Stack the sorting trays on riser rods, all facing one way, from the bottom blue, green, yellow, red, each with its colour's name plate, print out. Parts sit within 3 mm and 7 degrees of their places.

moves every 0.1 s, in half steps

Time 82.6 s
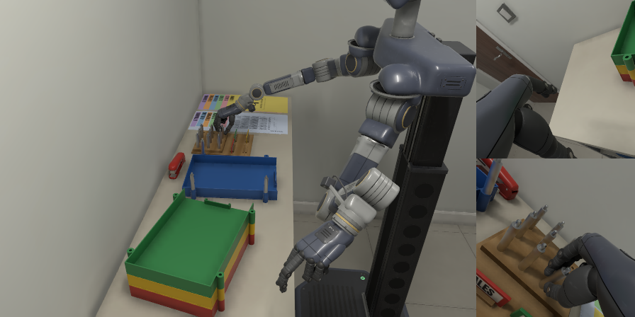C532 R483709646479598498403479491007t515533625i524554626m506557625r490540566l479539559e594642657 L534667395485598492586517547096t515512623i524397625m506394625r490460566l479461559e568675462

Rt501513496i499497498m500498498r500500497l500500497
R502498500t501511497l501500497
R502496500i498494498m499495498r500500497
R502482500r500500497l501501498
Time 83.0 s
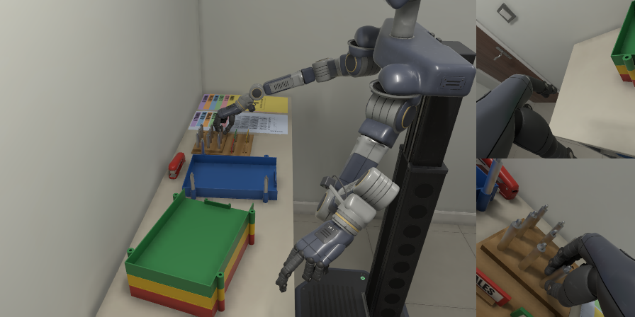C532 R484709646479598498403479491006t515536624i524555625m506558625r490540563l479539556e594642657 L534667395485598492586517547096t515512623i524397625m506394625r490460566l479461559e567675462

R502464498r500500497l500500498
R508440495500494500500
R513420489500486500500r500500497l500500498
R520408482500480500500e516458518
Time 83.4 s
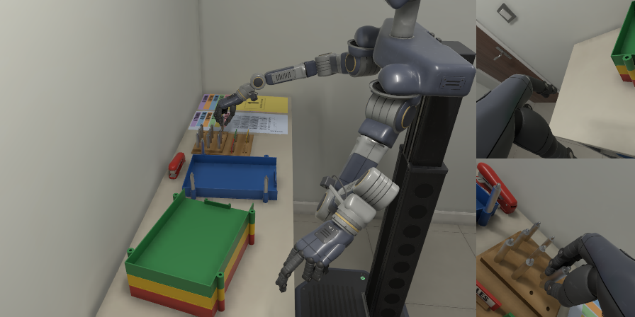C532 R485695644479598497403479485005t515536624i524555626m506558625r491540559l479540553e596637660 L534667395485598492586517547096t515512623i524397625m506394625r490460566l479461559e567675462

R529410469500476498500
R549446450500474498500r500501498l500501498
R567490430500472498500
R574512424500472498500e544512501
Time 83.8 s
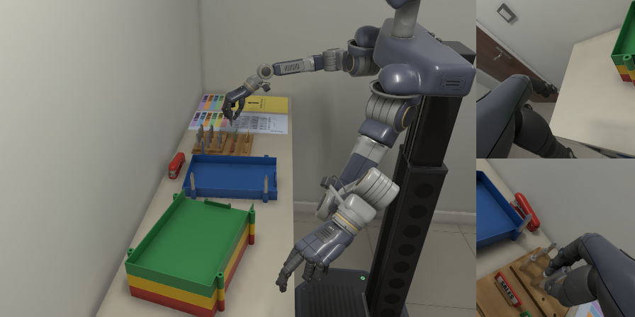C532 R497687632482598493408481465005t515536624i523555626m506558625r491541557l479541551e604633662 L534667395485598492586517547096t515512623i524397625m506394625r490460566l479461559e567675462

R576516421500474498500r499501499l500501499e540510500
R574516424500474498500e538508500
R574518424500474498500e534508498
R574518422500474498500r500502499
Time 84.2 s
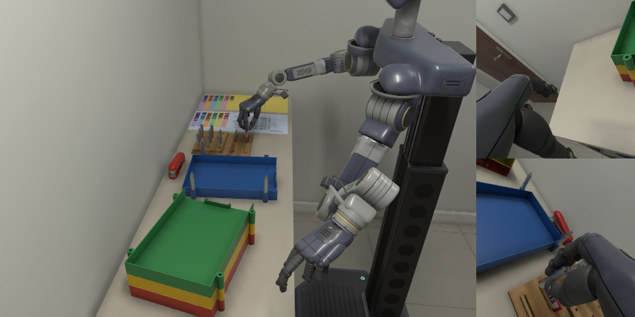C532 R513691615484598491416482448005t515536624i523555626m506558625r490541556l478542551e613634662 L534667395485598492586517547096t515512623i524397625m506394625r490460566l479461559e567675462

R574516422500474498500
R574516424500474498500
R569516428500476498500e518504498
R551522448502482498500
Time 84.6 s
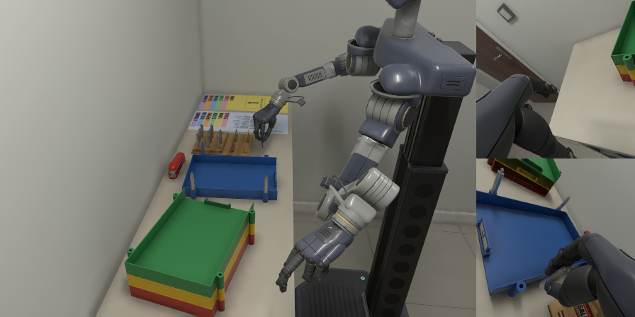C532 R528694599487598489427483434005t515536624i524555626m506558625r490543556l478542551e618636661 L534667395485598492586517547096t515512623i524397625m506394625r490460566l479461559e567675462

R529526473500490500500
R513518489500496500500
R504506498500498498500
hold
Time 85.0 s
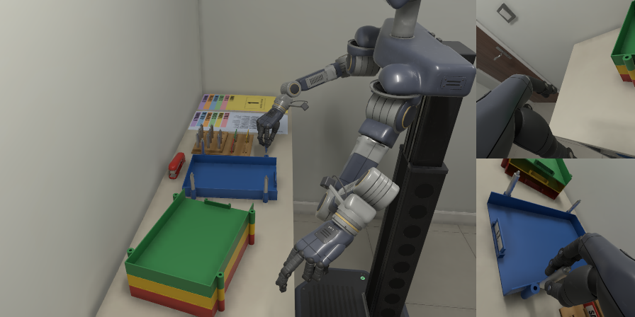C532 R530698597488599488429483431005t515536624i523555626m506558625r490543556l478542551e619638661 L534667395485598492586517547096t515512623i524397625m506394625r490460566l479461559e567675462

hold
R504508500498500500500t500509497
R504516500
R502518500498500500500
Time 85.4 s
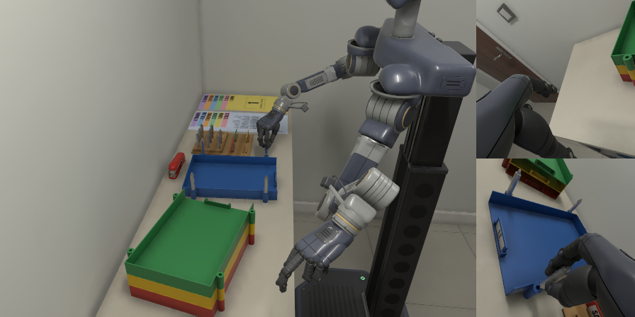C532 R530700597488598487429483431005t514536624i523555625m506558625r490543556l478542551e619639660 L534667395485598492586517547096t515512623i524397625m506394625r490460566l479461559e567675462

R502518502
R502518500
R502518500
R502512500
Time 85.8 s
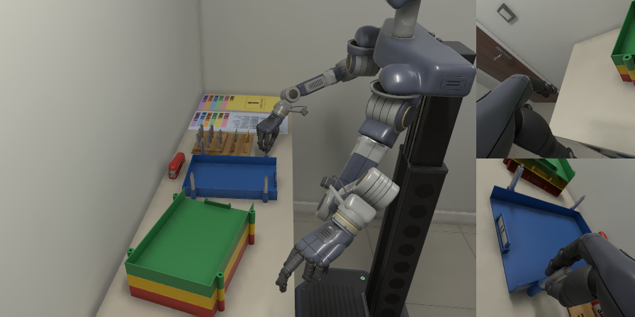C532 R530704597488598487429482431005t514536624i523555625m506558625r490543556l478542551e620642659 L534667395485598492586517547096t515512623i524397625m506394625r490460566l479461559e567675462

hold
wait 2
R502500500t500505499i500497499m500498499
R502498500t499500500i500500501m500499500
Rt500499500i500502500m500502500
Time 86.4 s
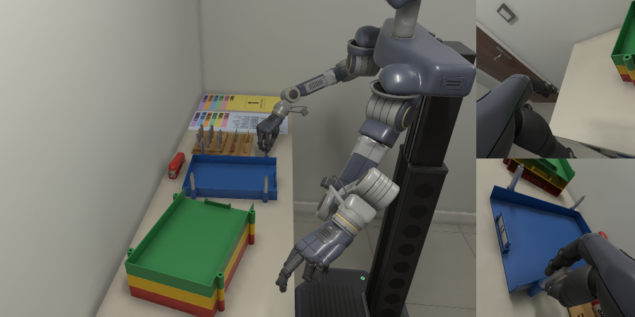C532 R530704597488598487429482431006t514535624i524555626m506558625r490543556l478542551e620642659 L534667395485598492586517547096t515512623i524397625m506394625r490460566l479461559e567675462

R502496500i499500500m500501500 Lt500495501i500503500m500505500
R502478500t500499500i500501500m500501500 L502492500t500487501i500511500m500513500
R502458500t500498500i500503500m500502500 L502488500t500486501m500513500
R502442500t501490500i501515500m500511500r500498504l500499503e497468512 Lt500489501i500506499m500513501
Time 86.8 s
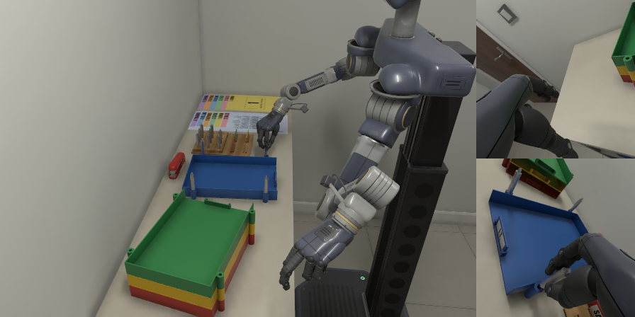C532 R530699597488598487429482431010t514533624i524557626m506560625r490543556l478542551e620640660 L534666395485598492586517547080t515502625i524408626m506405625r490460566l479461559e567674461

R502434500t501491500i500512499m500509500r500499504e494460515 Lt500495499i500508499m500512500
R492434499504492504500t501494500r500498507l501498506 Lt500496498i500511500m500512500
R484442498509484507500m501501500l500499503 L502498500t500491500i500511500m500512500
R475454497513476509500r500500503 Lt500489500i500512500m500512500
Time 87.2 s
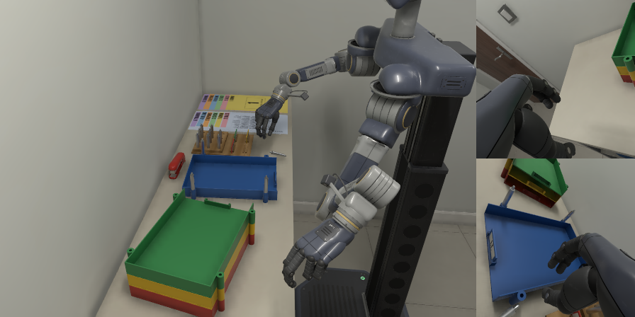C532 R528686597486599490434483427029t515525624i524569625m506569625r490541563l478540556e616632663 L534666395485598492586517547059t515493624i524418626m506420625r490460566l479461559e567674461

R470462497515472510500r500500502l500500502 Lt500489500i500512500m500512500
R468464497515472512500r500500502 Lt500490500i500511500m500505500
R468464499514472515500 Lt500490500i500506500m500505500
R470466499514470515500i500499500r500500502l501500502e460486500 Lt500501500i500501500m500502500
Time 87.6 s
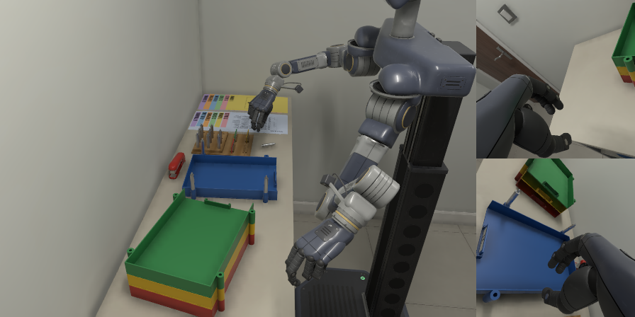C532 R521677596479598497453487413029t515525624i524569625m507569625r490541565l478539558e606629664 L534666395485599492586517547034t515480625i524431626m506430625r490460566l479461559e567674461

R470466499514470515500e458484499 Lt500496499i500504499m500505499r500500499l500500499
R470464497512472517500e464488498 Lt500496500i500501500m500501500r500500501l500500501
R470466497510472517500e465492496 Lr500500501l500500501
R472466499510472517500 Lt500499500i500500501m501500500
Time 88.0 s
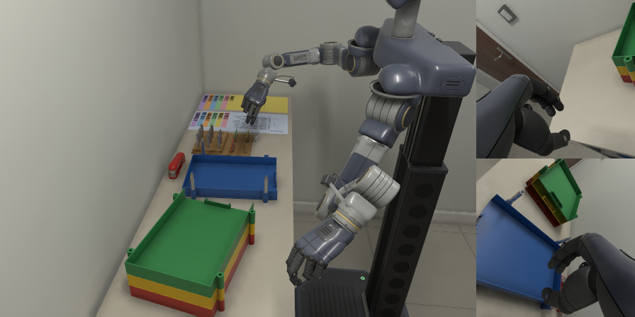C532 R513670596468595500475491404028t515525624i524568625m507569625r490541566l479539559e598626663 L534666395485598492586517547028t515476625i524433625m506433625r490460566l478461560e567674461

R472468501508472517500 Lt500498500i500499500m501500500
R478476500505478513500 Li500500499
R486484500505486510500
R496490500503494506500
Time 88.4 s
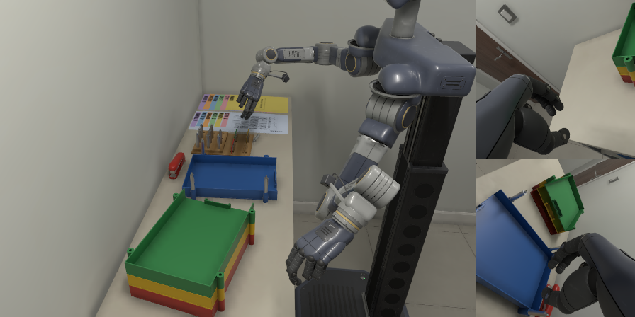C532 R507664596458591499492495400028t515525624i524568625m507569625r490541566l479539559e593626662 L534666395485598492586517547026t516474625i524433625m507433625r490460567l478461560e567674461

hold
Li500500501
R502500500500500500500
hold
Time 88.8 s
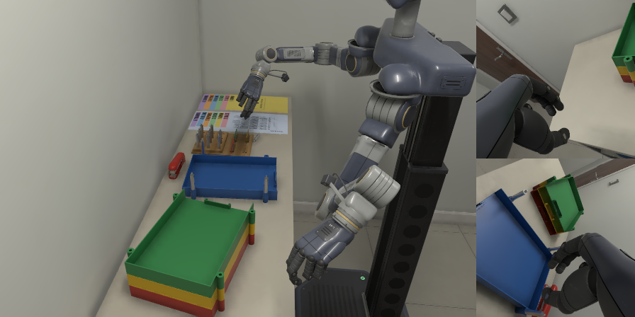C532 R507664596458591499492495400028t515525624i524568625m507569625r490541566l479539559e593626662 L534665395485598492586517547026t516474625i524433626m507433625r490460567l478461560e567674461

L502500500502498500500
L500500498504492502500
L498500496510486503500
L493500495514480502500e478488504
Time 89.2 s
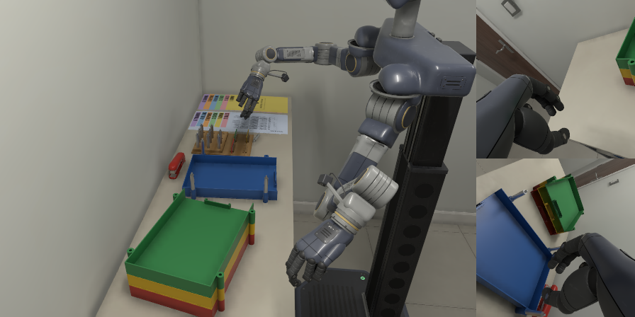C532 R507664596458591499492495400028t515525624i524568625m507569625r490541566l479539559e593626662 L534666395484599496582515555026t516474625i524433626m507433625r490460567l478461560e566674461

L491500493519474504500
L485502496525466505500e467482508
L483504496529460505500e461478510
L479504496533454505500e457474515
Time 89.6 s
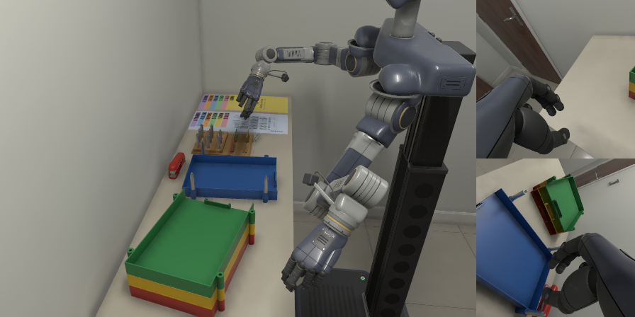C532 R507664596458591499492495400028t515525624i524568625m507569625r490541566l479539559e593626662 L530667394480597511564505577026t516474625i524433626m507433625r490460567l478461560e559670463

L476506499537450506500e454472519
L470510505539446506500e450468525
L467514512541442504500e451466531
L464516518540440502500e450462538
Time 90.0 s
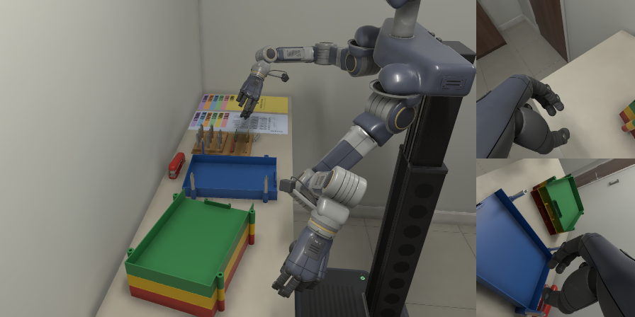C532 R507664596458591499492495400028t515525624i524568625m507569625r490541566l479539559e593626662 L522669396468590528527480594026t516474625i524433626m507433625r490460567l478461560e549663468

L461518526540438500500e450458544
L459520535540436498500e451454550
L459524545540436494500e456452555
L459526553537438490500e460450561
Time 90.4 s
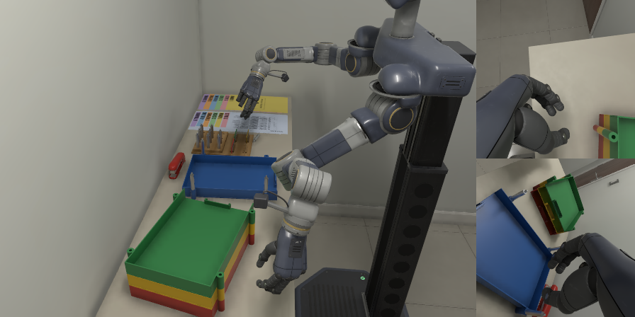C532 R507664596458591499492495400028t515525624i524568625m507569625r490541566l479539559e593626662 L512674405454581536482452586026t516474625i524433626m507433625r490460567l478461560e538653478

L462526560533442484500e467448564
L465524568526446481500e471446565
L468522572522450480500e477448567
L472518575516454478500e485450566
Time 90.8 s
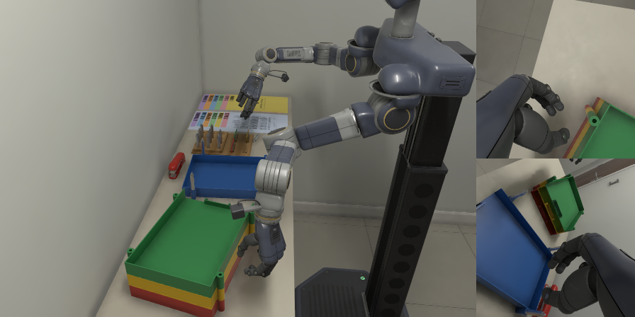C532 R507664596458591499492495400028t515525624i524568625m507569625r490541566l479539559e593626662 L504679420451581532445443561026t516474625i524433626m507433625r490460567l478461560e532642493

L478514577512458477500e491450563
L482510574505462475500e494450561
L483506570502468478500e500454556
L487502566498474480500e503458550
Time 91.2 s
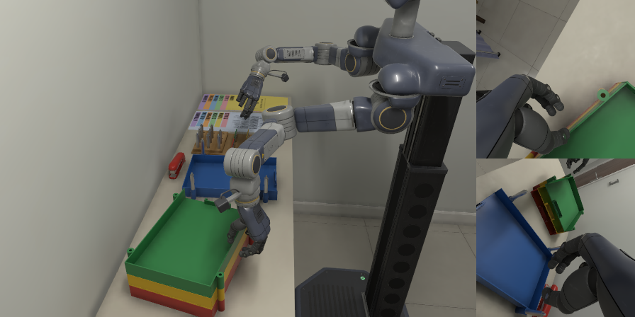C532 R507664596458591499492495400028t515525624i524568625m507569625r490541566l479539559e594626662 L499682436458588523422453541026t516474625i524433626m507433625r490460567l478461560e531631507

L490500559496480482500e505460544
L494500553494484485500e506468538
L495498545495486488500e507474531
L498496534495490490500e507480523
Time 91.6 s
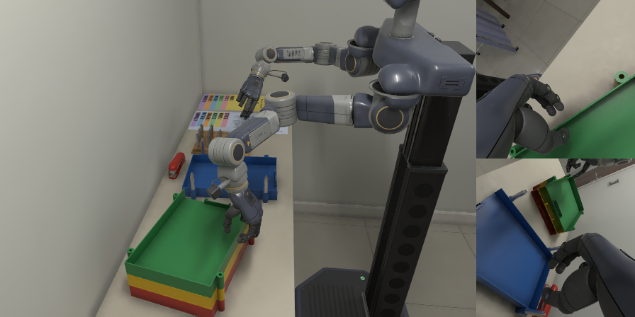C532 R507664596458591499492495400028t515525624i524568625m507569625r490541566l479539559e594626662 L498682447466593514413463533026t516474625i524433626m507433625r490460567l478461560e532624516

L499496524495494492500e503484514
L500498514498496496500e503488510
L500498504e500494502
hold
L502500498500500500500
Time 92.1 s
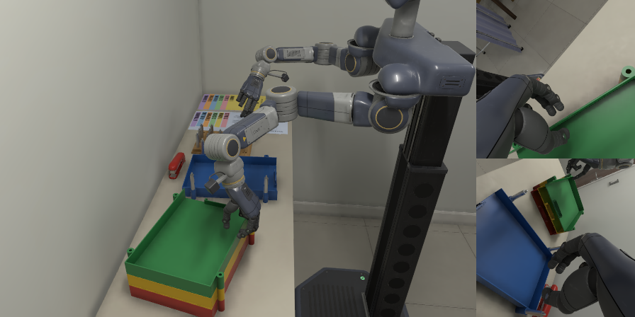C532 R507664596458591499492495400028t515525624i524568625m507569625r490541566l479539559e594626662 L497681450468594512412466532026t516474625i524433626m507433625r490460567l478461560e533621518

hold
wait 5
L502498498
R494504505498506498500
R478514516493520491500e492498499
